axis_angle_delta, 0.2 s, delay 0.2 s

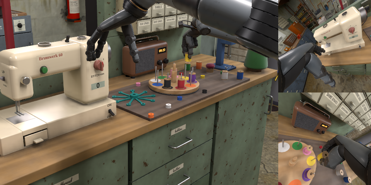R 599 -334 148, -1 -1 -100, 64 -76 0, 22, tips 17 29 123, 25 67 124, 6 66 124, -14 42 57. L 529 356 295, 0 0 -100, -98 -21 0, 96, tips 17 13 122, 29 -106 123, 6 -107 125, -18 -107 121. Camera -10 1158 538, 47 -82 -34, -86 -50 1

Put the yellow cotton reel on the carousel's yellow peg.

right position: 0.5 0.5 -0.9; rotation: 0.09 -0.09 -0.99 3.7; gripper: 0.7; thumb: 0.1 1.4 -0.4; index: -0.1 -0.8 -0.2; middle: 0.0 -0.7 -0.2; ring: 0.0 0.0 0.0
left position: 0.0 0.0 0.0
